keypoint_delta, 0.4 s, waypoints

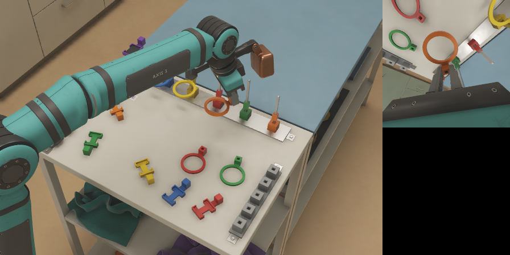R 104 951 963, 23 97 9, -37 0 93, 16. Camera 1089, -1 74 67, 100 1 0

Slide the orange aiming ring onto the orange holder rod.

R620452490491501547467500513
